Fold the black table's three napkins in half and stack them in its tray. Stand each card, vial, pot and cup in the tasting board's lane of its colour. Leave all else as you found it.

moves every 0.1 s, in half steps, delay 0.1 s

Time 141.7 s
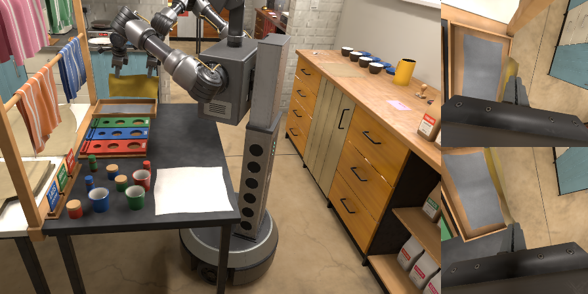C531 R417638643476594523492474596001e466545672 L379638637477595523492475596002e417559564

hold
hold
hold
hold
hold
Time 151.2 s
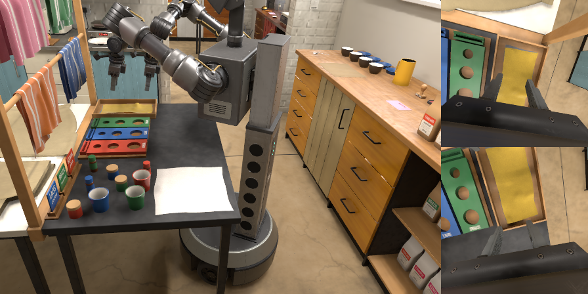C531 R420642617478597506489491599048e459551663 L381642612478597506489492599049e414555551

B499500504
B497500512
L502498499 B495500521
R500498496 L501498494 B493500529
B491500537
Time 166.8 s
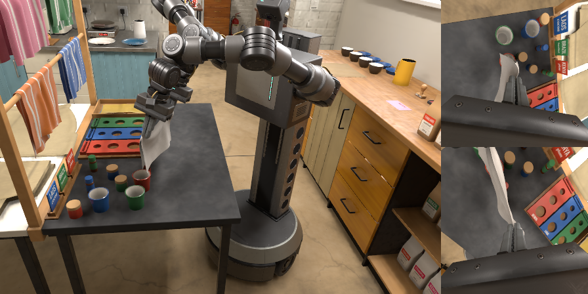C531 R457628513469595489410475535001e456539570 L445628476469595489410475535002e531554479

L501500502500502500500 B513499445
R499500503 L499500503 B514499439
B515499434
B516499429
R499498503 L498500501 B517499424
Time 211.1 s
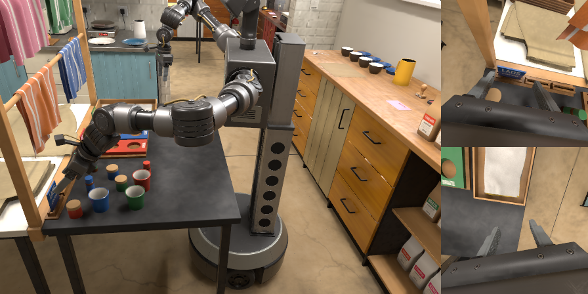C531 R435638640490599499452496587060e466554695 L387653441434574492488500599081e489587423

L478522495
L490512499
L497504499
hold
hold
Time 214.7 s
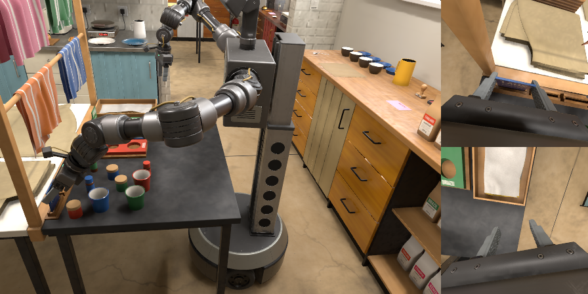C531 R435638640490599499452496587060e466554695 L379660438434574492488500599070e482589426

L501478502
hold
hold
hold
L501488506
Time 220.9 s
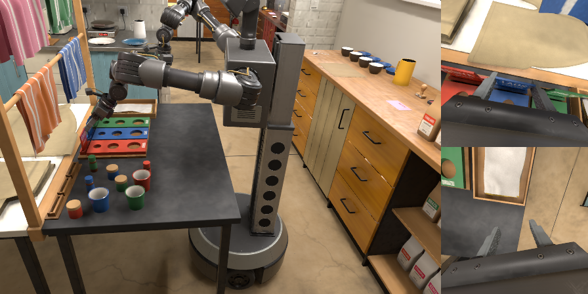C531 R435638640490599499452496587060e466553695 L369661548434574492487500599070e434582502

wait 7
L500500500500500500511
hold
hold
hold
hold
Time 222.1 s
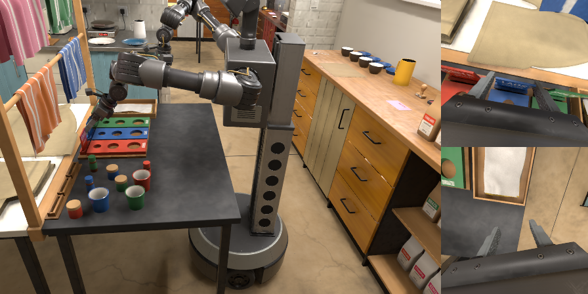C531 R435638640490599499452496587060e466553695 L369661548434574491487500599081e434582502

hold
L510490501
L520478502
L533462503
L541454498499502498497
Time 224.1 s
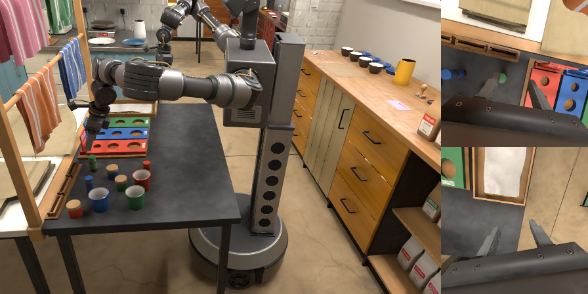C531 R435638640490599499452496587060e466554695 L391653496467594496488500599059e453574455

L504520476500498496500e507504489
L503510489499500498497
L501502497
L500500500500500500497
hold
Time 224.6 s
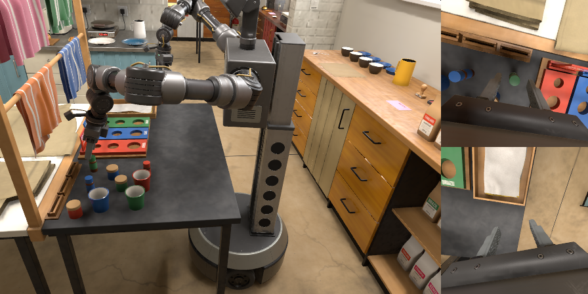C531 R435638640490599499452496587060e466553695 L392658490471596496488500599053e455576452

L500500500500500500497
hold
L500500500500500500497
L500504500
L499512503
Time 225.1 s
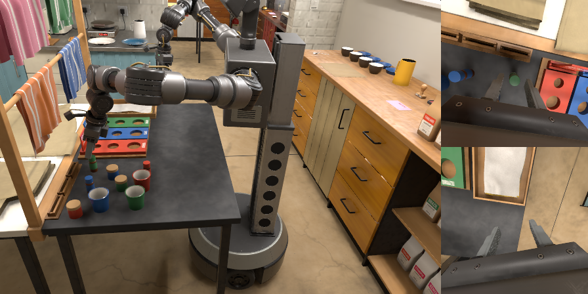C531 R435638640490599499452496587060e466553695 L392658490471596496488500599044e455576452

L499520503
L498526501
L498528501
L498530501500500500497
L500528500
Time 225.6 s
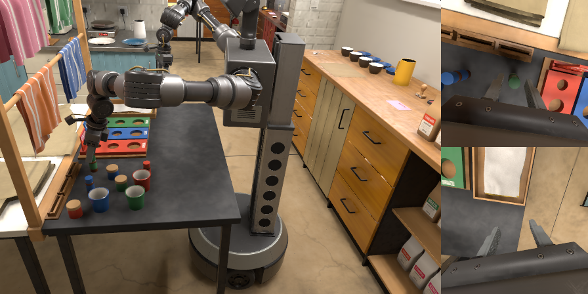C531 R435638640490599499452496587060e466553695 L392663491471596496488500599044e453579453

L502522499
L502514499
L500508500
L500504500
hold
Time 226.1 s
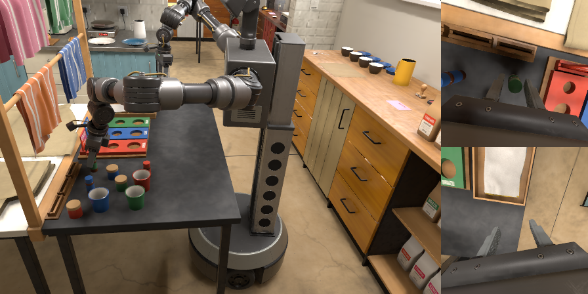C531 R435638640490599499452496587060e466553695 L392668491471596496488500599041e453582453

hold
L500500500500500500497
hold
L501500502500500500497
hold
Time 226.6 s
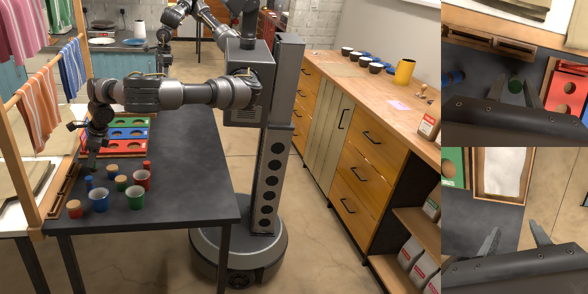C531 R435638640490599499452496587060e466553695 L392668491471596496488500599035e453582453

L500498500500500500497
hold
L500500500500500500497
hold
L500500500500500500497
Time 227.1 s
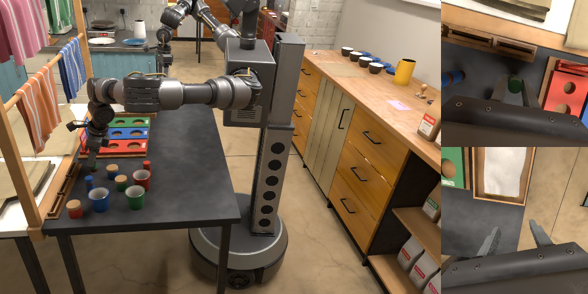C531 R435638640490599499452496587060e466553695 L392668491471596496488500599029e453582453

hold
L500498500500500500497
hold
L500500500500500500497
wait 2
L500486500
L500470500
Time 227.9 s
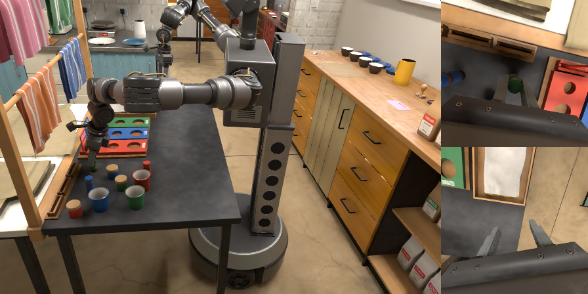C531 R435638640490599499452496587060e466553695 L392668491471596496488500599025e453582453

L501450502
L500440507
L496448528
L492466555
L488484576e468480558
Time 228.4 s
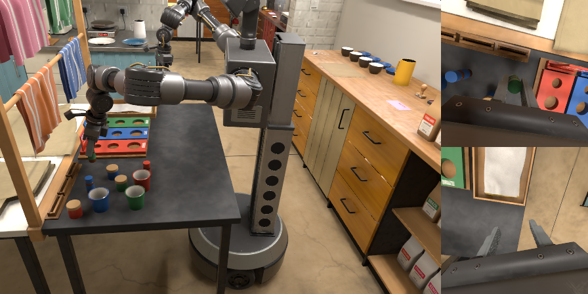C531 R435638640490599499452496587060e466553695 L391657493471596497488500599025e453576454

L486494587e464484567
L488500590
L488500590
L486500591e470484580
L485500589e475478584
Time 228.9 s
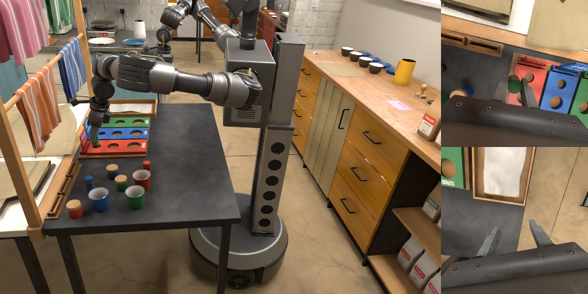C531 R435638640490599499452496587060e466553694 L388655514471596496488500599025e444573471

L486498591
L488498590
L486498591
L487500588
L487500588
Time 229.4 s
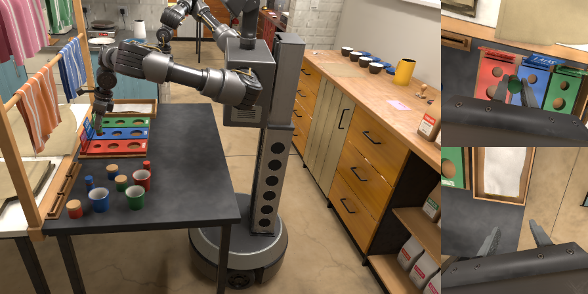C531 R435638640490599499452496587060e466553694 L384655537472596496488500599025e438571493

L486498591
L487498588
L486500591
L486500591
L488500587
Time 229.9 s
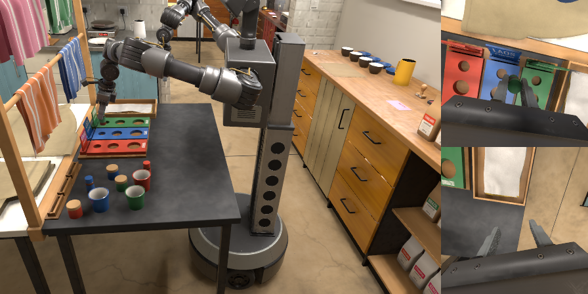C531 R435638640490599499452496587060e466553694 L381655560472596496488500599025e436574516

L490508570
L493518549
L496524524
L498522508
L500514500
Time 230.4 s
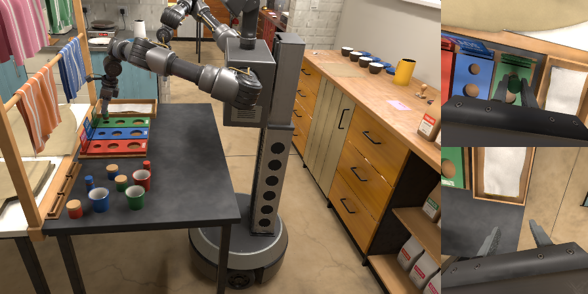C531 R435638640490599499452496587060e466553694 L378658576472596496488500599025e438579534

hold
hold
hold
L499500498
L498504497
L498506497
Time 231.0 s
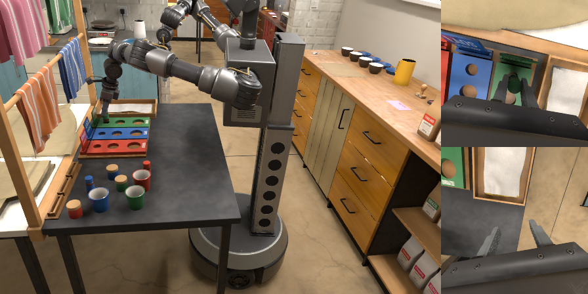C531 R435638640490599499452496587060e466553695 L378660576471596496488500599025e438580534

L499508498
L499508498
L500508500
L500508500
L502508499
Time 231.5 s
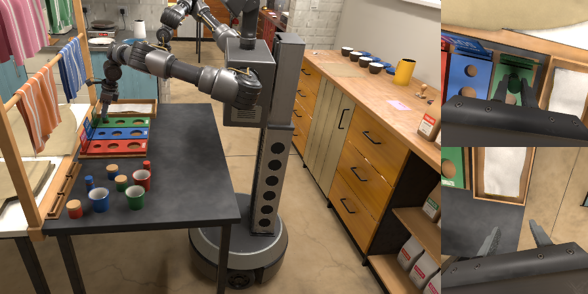C531 R435638640490599499452496587060e466553695 L378662575471596496488500599025e437582534

L502510499
L500508500
L500508500
L500508500
L502508499
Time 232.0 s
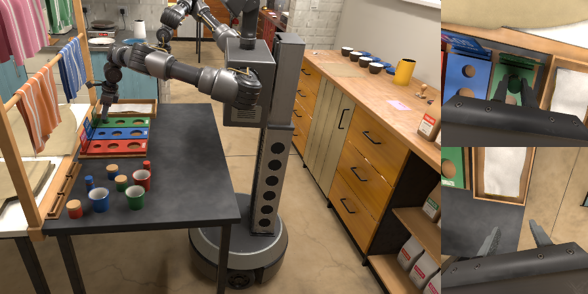C531 R435638640490599499452496587060e466553695 L378664575471596496488500599025e437583534

hold
L500502500
hold
hold
L500502500500500500517
hold
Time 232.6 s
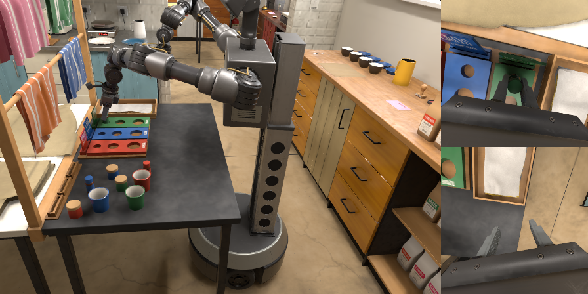C531 R435638640490599499452496587060e466553695 L378665575471596496488500599025e437584534

hold
hold
hold
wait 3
L500486500
L500468500
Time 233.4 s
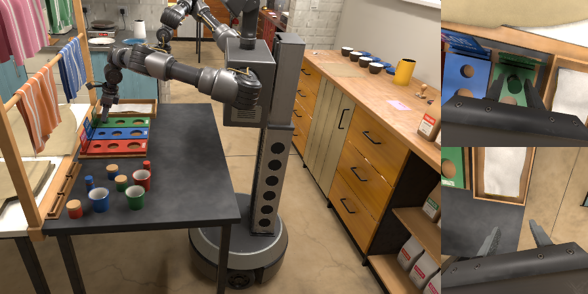C531 R435638640490599499452496587060e466553695 L378665575471596496488500599042e437584534

L501444497
L502432492e509452492
L506442468e504450465
L511464439
L515486415
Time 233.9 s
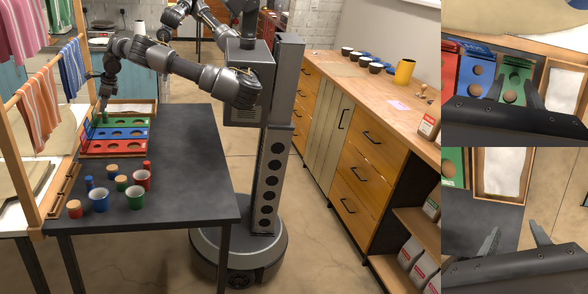C531 R435638640490599499452496587060e466553695 L378653573471596496488500599042e438575531

L517498402
L518502400
L519500401
L519500401
L519502401
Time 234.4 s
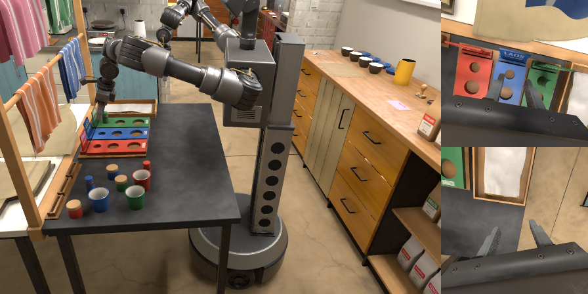C531 R435638640490599499452496587060e466554695 L383651549471596496488500599042e437570504

L519502398
L519502398e525492407
L519502398e530492408
L519502401
L519502401
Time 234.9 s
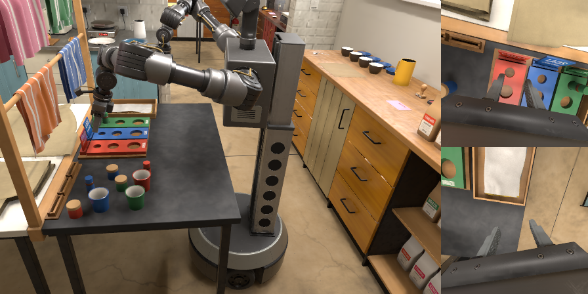C531 R435638640490599499452496587060e466553695 L388652524471596497488500599042e442569479

L518502400
L519502398
L519502398
L519500401
L518500400e551504431
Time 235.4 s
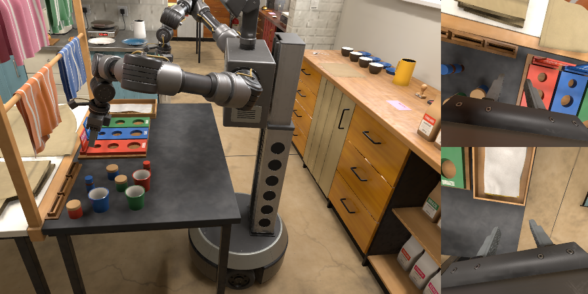C531 R435638640490599499452496587060e466554695 L392652498471596497488500599042e452571458

L519502401e552502437
L519502398
L520502400
L519502401
L516508419
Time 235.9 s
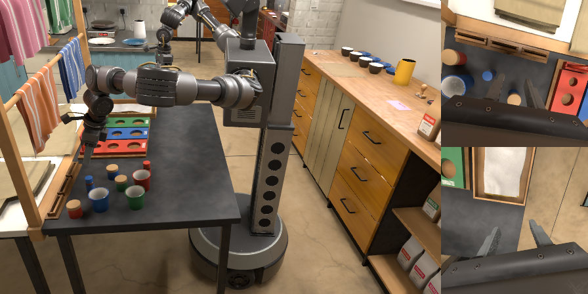C531 R435638640490599499452496587060e466554695 L397653473471596497488500599042e466573442

L511516439
L505522466
L502522487
L502516499
L501506502
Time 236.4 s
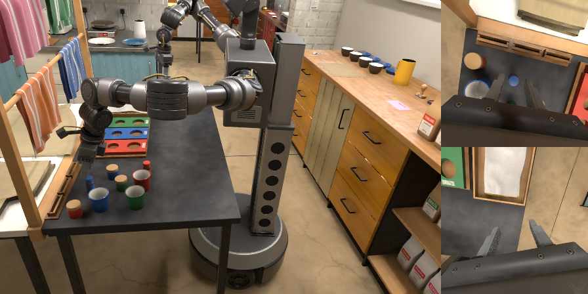C531 R435638640490599499452496587060e466554695 L400657459471596496488500599042e472577435

hold
hold
L500504500
L500510500
L500518500
